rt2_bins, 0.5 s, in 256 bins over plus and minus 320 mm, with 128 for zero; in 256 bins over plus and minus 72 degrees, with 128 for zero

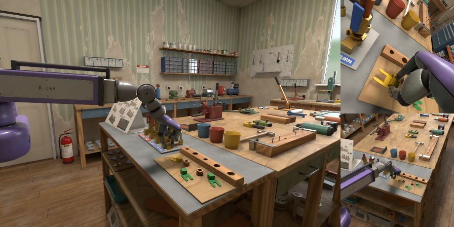R 577 -249 73, -12 0 -99, 93 -34 -12, 0, tips 16 34 122, 16 62 122, 7 33 70, -8 28 64, -17 31 56. Base. Camera 167 -767 323, 62 77 -18, 78 -63 0

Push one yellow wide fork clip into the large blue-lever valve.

0 132 154 129 126 129 53 255 128 128 128 128 128 128 128 128 128 128 128 128 128 128 128 128 128 128
